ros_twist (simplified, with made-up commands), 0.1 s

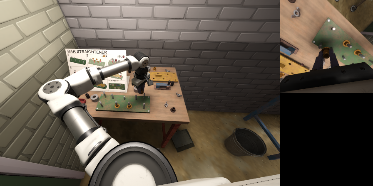R 698 -77 120, 0 -1 -100, -64 77 -1, 20. Base. Camera 247 -10 626, 64 -9 -76, -13 -99 0

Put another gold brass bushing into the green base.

twist: {linear: {x: 0.014, y: 0.057, z: -0.060}, angular: {x: 0.00, y: 0.00, z: 0.00}}
gripper: {position: 0.000}
cmd_vel: {linear: {x: 0.000, y: 0.000}, angular: {z: 0.00}}
